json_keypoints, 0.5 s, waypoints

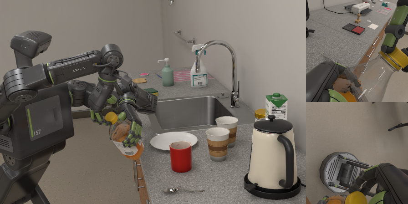R 467 -2 246, -9 55 -83, -43 -78 -46, 27, tips -1 25 122, 27 64 125, 2 71 125, -10 43 56, -22 42 51. L 450 44 149, -9 -71 -70, -100 4 8, 48, tips 14 -13 124, 21 -77 125, 4 -74 130, -12 -80 122, -27 -86 110. Camera 1398 -938 696, -60 75 -29, 79 61 -7
{"right": {"points": [478.0, -67.2, 346.1, 477.3, 16.5, 256.9, 457.1, -19.9, 235.2], "thumb": [-1.0, 25.4, 121.7], "index": [26.7, 63.7, 124.7], "middle": [2.3, 71.0, 125.1], "ring": [-10.1, 42.5, 56.0], "little": [-21.8, 41.5, 51.1]}, "left": {"points": [460.4, 129.7, 233.0, 416.3, 45.7, 152.2, 483.6, 42.7, 146.8], "thumb": [13.9, -12.9, 123.7], "index": [20.7, -77.3, 124.6], "middle": [4.2, -73.7, 129.8], "ring": [-12.5, -79.9, 122.0], "little": [-27.3, -85.7, 110.0]}}

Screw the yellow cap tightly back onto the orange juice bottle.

{"right": {"points": [477.3, -67.6, 347.0, 485.2, 30.5, 266.2, 447.3, -35.1, 227.6], "thumb": [14.2, 3.9, 122.9], "index": [25.9, 84.9, 124.7], "middle": [4.5, 86.1, 125.1], "ring": [-10.1, 41.5, 60.0], "little": [-20.8, 39.5, 56.1]}, "left": {"points": [459.1, 130.5, 233.8, 424.6, 46.1, 151.5, 477.1, 45.0, 147.5], "thumb": [23.3, -66.9, 102.7], "index": [19.8, -52.3, 118.7], "middle": [4.9, -42.8, 117.3], "ring": [-11.8, -72.0, 121.0], "little": [-27.3, -85.5, 110.1]}}
